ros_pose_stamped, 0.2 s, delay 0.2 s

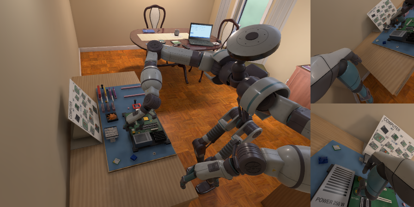R 722 -92 72, -1 1 -100, 99 -17 -1, 12, tips 24 35 133, 26 81 135, 9 54 93. L 558 415 236, -1 1 -100, -94 34 1, 119, tips 22 14 152, 30 -130 154, 6 -130 154. Base. Camera 918 674 949, -31 -72 -63, -94 33 9
right_pose: {position: {x: 0.7222, y: -0.0922, z: 0.0716}, orientation: {x: -0.765, y: -0.645, z: 0.001, w: 0.005}}
right_gripper: {position: 0.0123}
right_thumb: {thumb_x: 0.0241, thumb_y: 0.0348, thumb_z: 0.1330}
right_index: {index_x: 0.0259, index_y: 0.0810, index_z: 0.1354}
right_middle: {middle_x: 0.0086, middle_y: 0.0541, middle_z: 0.0927}
left_pose: {position: {x: 0.5577, y: 0.4151, z: 0.2364}, orientation: {x: 0.574, y: -0.819, z: -0.005, w: 0.000}}
left_gripper: {position: 0.1190}
left_thumb: {thumb_x: 0.0215, thumb_y: 0.0137, thumb_z: 0.1519}
left_index: {index_x: 0.0299, index_y: -0.1297, index_z: 0.1536}
left_middle: {middle_x: 0.0058, middle_y: -0.1302, middle_z: 0.1545}
base: {forward: 0.0000, left: 0.0000, turn_left: 0.000}

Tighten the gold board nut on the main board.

right_pose: {position: {x: 0.7197, y: -0.0830, z: 0.1040}, orientation: {x: -0.792, y: -0.608, z: 0.030, w: 0.041}}
right_gripper: {position: 0.0356}
right_thumb: {thumb_x: 0.0206, thumb_y: 0.0180, thumb_z: 0.1431}
right_index: {index_x: 0.0226, index_y: 0.0981, index_z: 0.1446}
right_middle: {middle_x: 0.0086, middle_y: 0.0542, middle_z: 0.0922}
left_pose: {position: {x: 0.5574, y: 0.4153, z: 0.2366}, orientation: {x: 0.575, y: -0.818, z: -0.005, w: 0.000}}
